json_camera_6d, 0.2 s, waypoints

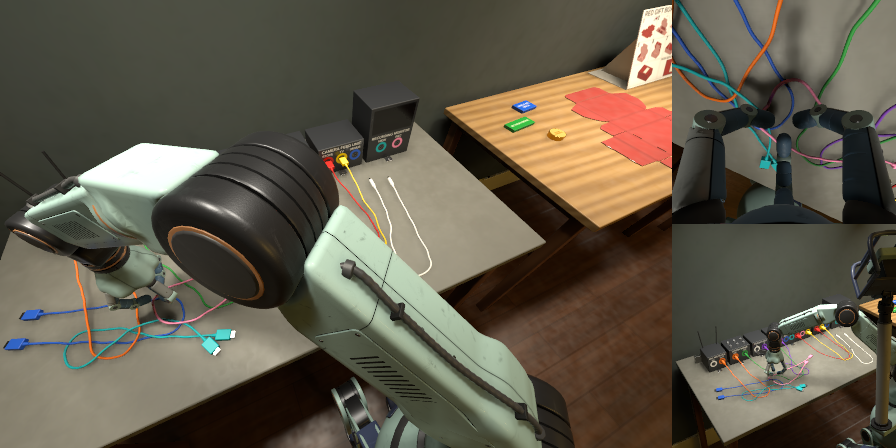R -369 147 562, 0 61 80, 78 -49 38, 23, tips 0 -20 133, 17 10 133, -17 9 133. Base. Camera 589, 0 -61 -79
{"arm": {"position": [-0.369, 0.147, 0.562], "rotation": [-0.624, -0.623, 0.472, 0.782, -0.495, 0.380], "gripper": 0.023, "thumb": [0.000, -0.020, 0.133], "index": [0.017, 0.010, 0.133], "middle": [-0.017, 0.009, 0.133]}, "base": [0.000, 0.000, 0.000]}

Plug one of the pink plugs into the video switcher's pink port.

{"arm": {"position": [-0.344, 0.125, 0.562], "rotation": [-0.631, -0.617, 0.471, 0.776, -0.519, 0.359], "gripper": 0.023, "thumb": [0.000, -0.019, 0.133], "index": [0.016, 0.010, 0.133], "middle": [-0.017, 0.010, 0.133]}, "base": [0.000, 0.000, 0.000]}
